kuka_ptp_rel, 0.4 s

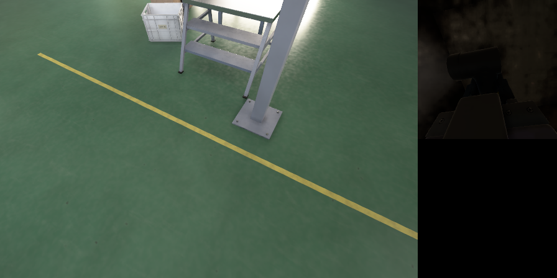R joints -6 33 5 16 7 5 -66, 523 -19 430, -1 0 -100, 81 -58 0, 41. Torso joints 6. Base. Camera 4478 208 1442, -53 2 -85, 7 100 -3

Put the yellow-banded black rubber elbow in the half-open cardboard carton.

PTP_REL {A1 0.83, A2 1.51, A3 -0.85, A4 -1.40, A5 0.83, A6 0.36, A7 0.22}
GRIP(31.4)
